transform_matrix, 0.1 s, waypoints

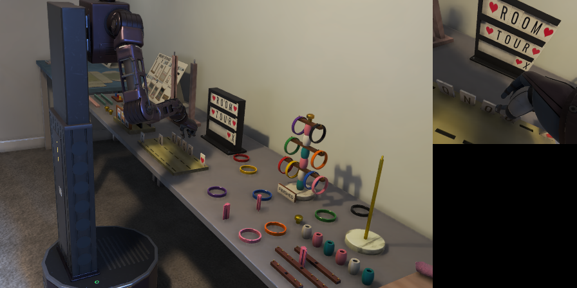R 368 -92 78, 3 34 -94, 100 -9 0, 7, tips 12 25 105, 13 53 105, 6 36 62, -8 34 55, -18 33 50. Base. Camera -499 -1739 738, 49 80 -35, 86 -51 6
matrix: 0.082 0.996 0.033 0.368 0.938 -0.089 0.336 -0.092 0.338 0.003 -0.941 0.078; gripper: 0.007; thumb: 0.012 0.025 0.105; index: 0.013 0.053 0.105; middle: 0.006 0.036 0.062; ring: -0.008 0.034 0.055; little: -0.018 0.033 0.050
base: 0.000 0.000 0.000

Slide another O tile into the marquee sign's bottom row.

matrix: 0.082 0.996 0.034 0.368 0.938 -0.088 0.336 -0.092 0.338 0.004 -0.941 0.072; thumb: 0.012 0.025 0.104; middle: 0.006 0.036 0.061
base: 0.000 0.001 0.001
